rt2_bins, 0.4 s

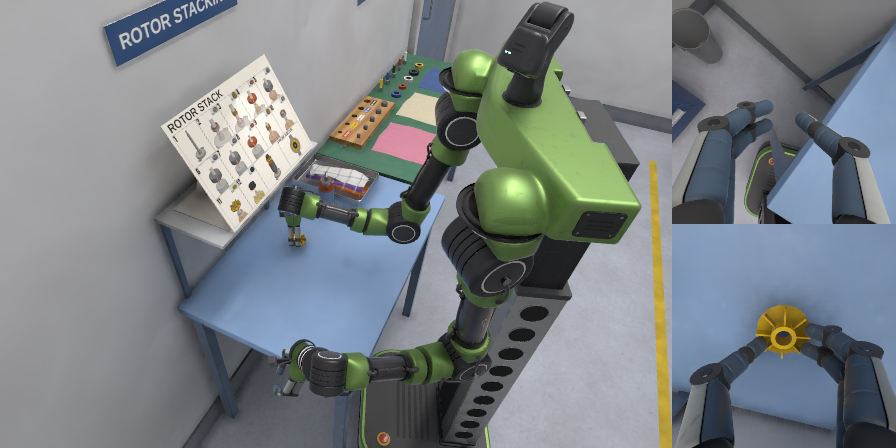R 527 -291 35, 0 1 -100, -17 99 1, 38, tips 0 -27 145, 12 30 146, -12 26 146. L 464 262 107, 47 0 -88, 23 -97 12, 24, tips 0 21 146, 12 -20 147, -12 -20 146. Base. Camera 303 767 1153, 6 -71 -70, -99 -10 2

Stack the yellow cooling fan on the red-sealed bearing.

0 107 125 131 129 125 139 208 128 128 128 128 128 128 128 128 128 128 128 128 128 128 128 206 128 128 128 128 128 128 128 128 128 128 128 128
